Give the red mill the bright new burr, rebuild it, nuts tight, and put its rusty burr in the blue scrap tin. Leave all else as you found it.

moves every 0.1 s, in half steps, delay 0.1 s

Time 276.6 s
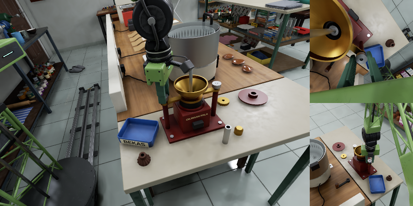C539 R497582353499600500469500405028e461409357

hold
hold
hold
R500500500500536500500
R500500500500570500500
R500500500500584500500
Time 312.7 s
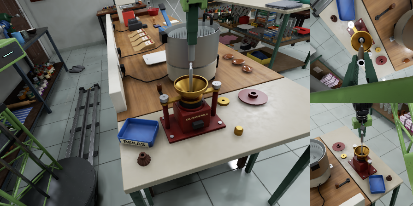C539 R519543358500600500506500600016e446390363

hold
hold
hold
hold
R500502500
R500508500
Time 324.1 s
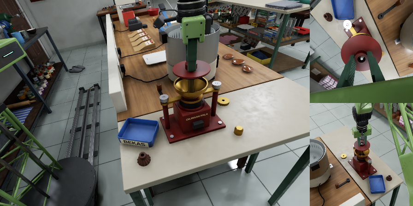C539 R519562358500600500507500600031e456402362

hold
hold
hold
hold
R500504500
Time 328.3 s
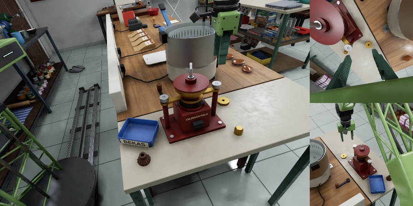C539 R548568377499600500510500599058e470423375

R536596526499502499500
R529598519499504499500
R523600513501504499500
R516602509501504499500
R510598507
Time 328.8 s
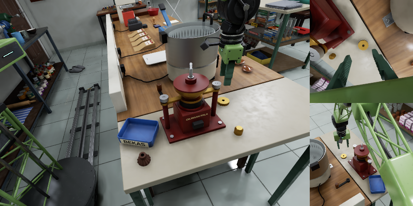C539 R556594382500600500513500599058e481447379

R504582504
R503558503
R500530500
hold
hold
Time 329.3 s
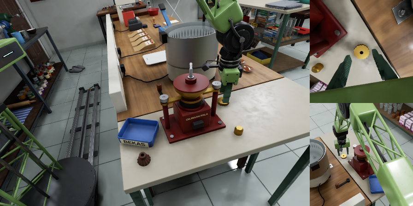C539 R557610383500600500514500599058e484457379

hold
R501514501
R500528500
R500534500
R500526500
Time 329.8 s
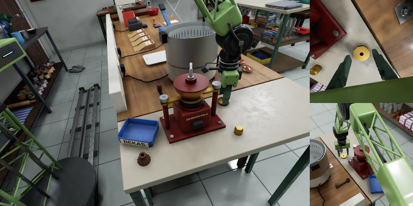C539 R557614383500600500514500599058e485461380

R500514500
hold
hold
R499500501500502500482
hold
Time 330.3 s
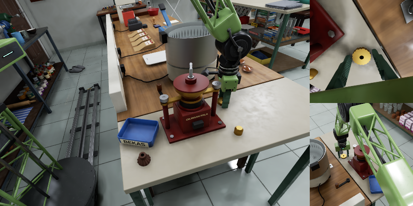C539 R557617383500600500514500599058e486462380

hold
hold
hold
R500500500500500500492
hold
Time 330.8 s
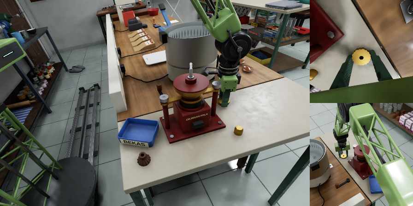C539 R557617383500600500514500599047e486463380

hold
R500472500
R499442499500498500500
R497410497
R494394495500498500500
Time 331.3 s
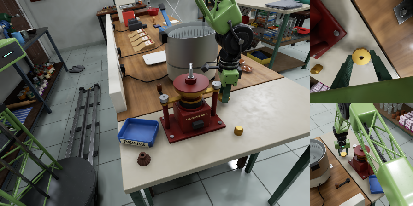C539 R557606383500600500514500599047e483454379

R488386492
R483386489500496500500
R478390485
R471392481500496503500
R462396473
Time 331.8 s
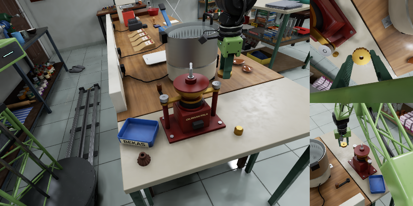C539 R552577380500600500511500599047e473428377

R454402467500498500500
R445410462500496500500
R435416458
R428432451500496503500
R421448444
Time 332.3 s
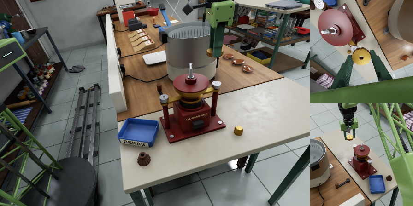C539 R536554370500600500508500600047e458405370

R418470442500498500500
R421490447500498500500
R445512462
R471522481
R490520493
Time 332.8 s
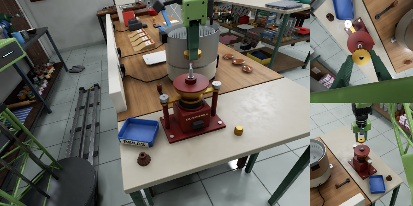C539 R519552358500600500506500600047e451396362

hold
hold
hold
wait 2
R500502500
R500506500
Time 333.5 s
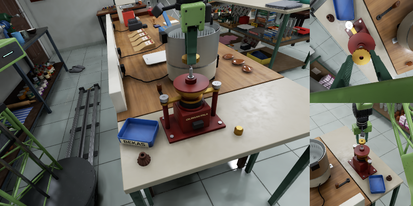C539 R519553358500600500506500600047e451396362

R500510500
R500510500
R500510500
R500508500
R500510500
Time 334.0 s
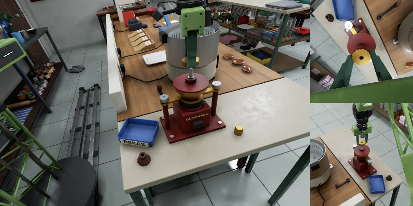C539 R519556358500600500506500600047e453398362

R500510500
R500510500
R500510500
R500510500
R500510500
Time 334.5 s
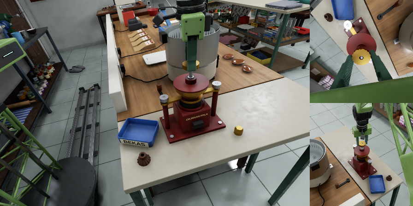C539 R519559358500600500506500600047e454400362

R500510500
R500510500
R500510500
R500510500
R500510500
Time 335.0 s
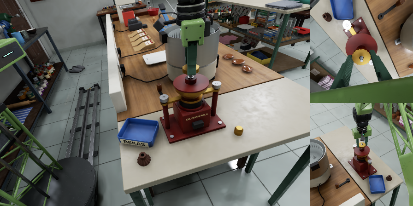C539 R519562358500600500506500600047e456402362

R500510500
R500510500
R500510500
R500510500
R500510500
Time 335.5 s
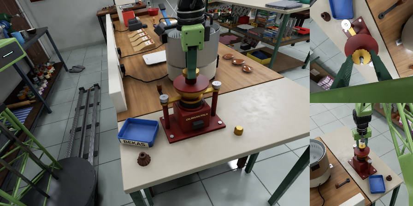C539 R519565358500600500506500600047e457404362

R500508500
hold
hold
R500500500500500500512
hold
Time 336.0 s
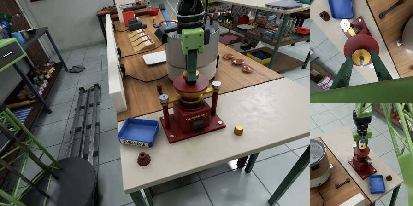C539 R519566358500600500506500600047e458405362

hold
hold
hold
hold
R500472500
R500444500
